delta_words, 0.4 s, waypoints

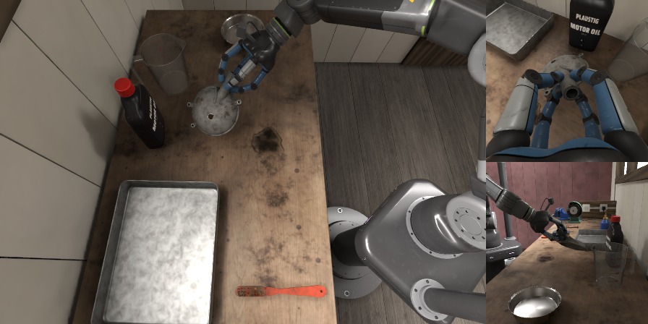R -47 539 433, -71 58 -40, 2 58 82, 18, tips 0 -17 146, 19 -1 146, 0 17 145, -16 1 145. Camera 696, -2 93 37, 100 2 0

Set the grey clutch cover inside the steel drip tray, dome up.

R left 49 up 15 near 108 ccw 7 close 15t500515492i474504484m499477488r524498485
